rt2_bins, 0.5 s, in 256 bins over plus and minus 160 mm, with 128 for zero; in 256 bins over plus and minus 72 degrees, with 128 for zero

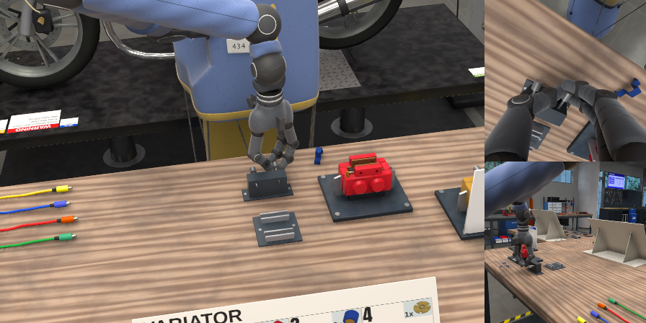R 567 -41 51, 0 0 -100, -39 92 0, 0, tips 0 -12 176, 15 3 175, -15 17 178. Camera 1875 -270 1034, -80 9 -59, 16 99 -6

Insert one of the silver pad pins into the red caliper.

0 88 134 132 128 128 128 255 128 128 128 128 128 128 128 128 128
